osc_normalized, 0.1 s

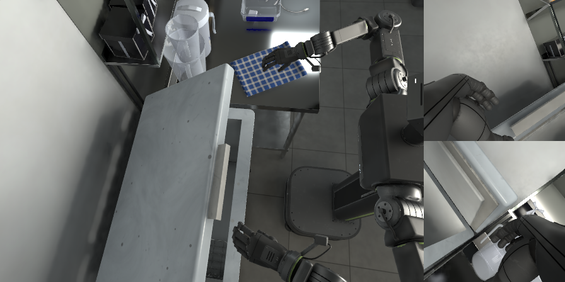R 440 -327 1134, 45 -2 -89, 86 29 43, 60, tips 13 3 105, 18 75 106, 3 76 105, -10 76 102, -23 77 91. L 476 313 1335, 39 -41 -83, -88 11 -47, 46, tips 12 -10 105, 18 -68 105, 3 -69 105, -10 -69 102, -23 -71 92. Camera 494 359 2041, 15 -36 -92, -98 -14 -10

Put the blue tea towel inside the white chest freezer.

[-0.017, -0.041, -0.022, 0.000, 0.000, 0.000, -0.50, 0.000, 0.000, 0.000, 0.000, 0.000, 0.000, 0.000, 0.000, 0.000, 0.000, 0.000, 0.000, 0.000, 0.000, 0.000, 0.009, -0.001, -0.010, -0.023, -0.021, -0.006, -0.16, 0.000, 0.000, 0.000, 0.000, 0.000, 0.000, 0.000, 0.000, 0.000, 0.000, 0.000, 0.000, 0.000, 0.000, 0.000]
